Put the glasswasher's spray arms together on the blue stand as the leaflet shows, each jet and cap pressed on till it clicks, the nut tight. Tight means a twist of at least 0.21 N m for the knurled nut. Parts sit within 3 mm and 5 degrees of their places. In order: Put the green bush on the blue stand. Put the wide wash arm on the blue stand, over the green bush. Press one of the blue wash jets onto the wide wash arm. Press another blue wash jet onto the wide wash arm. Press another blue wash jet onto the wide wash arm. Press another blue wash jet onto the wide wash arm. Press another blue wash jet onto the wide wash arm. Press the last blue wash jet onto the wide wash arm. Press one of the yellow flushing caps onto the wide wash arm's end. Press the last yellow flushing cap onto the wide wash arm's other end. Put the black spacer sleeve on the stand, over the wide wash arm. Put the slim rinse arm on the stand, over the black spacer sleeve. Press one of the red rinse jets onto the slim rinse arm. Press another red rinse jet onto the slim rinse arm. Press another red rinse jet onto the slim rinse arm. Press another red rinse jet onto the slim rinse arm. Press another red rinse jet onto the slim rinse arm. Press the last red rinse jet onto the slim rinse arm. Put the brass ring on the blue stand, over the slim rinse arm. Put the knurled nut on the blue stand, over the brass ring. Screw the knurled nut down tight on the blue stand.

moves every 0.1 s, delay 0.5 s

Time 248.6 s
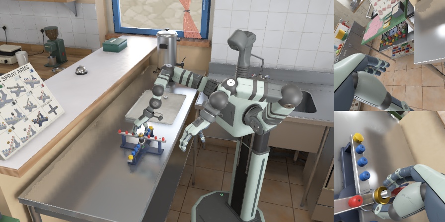C529 R468725584500600500407500464036t512515605i520564605m505564605r492534554e508656655 L530662476499600500591501542080t513510603i518411604m503411605r489410602e620616485

Re506475490
Re507474489
Re508473487
Re509473485
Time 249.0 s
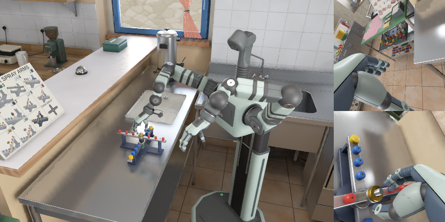C529 R468720586500600500407500464036t512515605i520564605m505564605r492534555e509654656 L530662476499600500591501542080t513510603i518411604m503411605r489410602e620616485

R502500500e510474482
Re511475480
Re512475477
Re512476475
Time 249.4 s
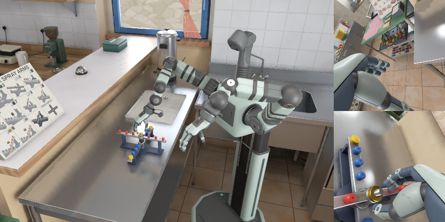C529 R468720586500600500407500464036t512515605i520564605m505564605r492534555e513641652 L529662476499600500591501542080t513510603i518411604m503411605r489410602e620616485

R501500501e513478472
Re513481470
Re514483468
Re514486466
